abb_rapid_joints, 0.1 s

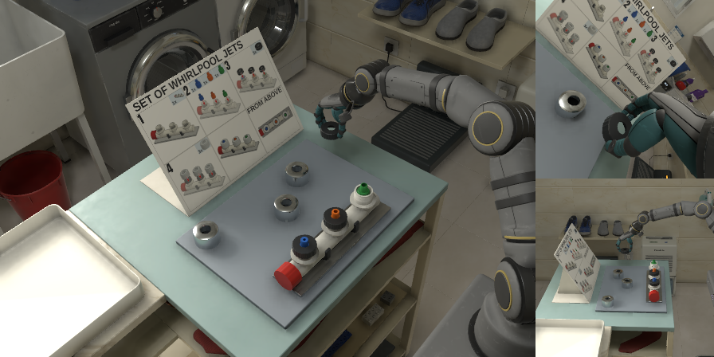R joints 44 45 35 70 -20 36 -9, 623 -191 975, 0 0 -100, 100 -8 0, 45, tips 13 10 104, 18 67 105, 3 67 105. Torso joints 541. Base. Camera -15 642 1849, 51 -49 -70, -73 -68 -6
MoveAbsJ [44.4,44.8,35.0,70.1,-19.8,35.9,-8.8], vmax, fine, tool0;
g_MoveTo 44.5;
Set_thumb [13.1,10.3,104.2];
Set_index [17.9,67.5,105.1];
Set_middle [3.4,67.3,105.1];
Set_torso [540.6];
Set_base [0.0,0.0,0.0];

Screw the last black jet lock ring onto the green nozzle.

MoveAbsJ [57.5,51.6,53.7,67.5,-13.9,50.3,-45.9], vmax, fine, tool0;
g_MoveTo 29.5;
Set_thumb [13.6,23.3,102.4];
Set_index [17.9,59.3,104.2];
Set_middle [3.5,62.2,104.2];
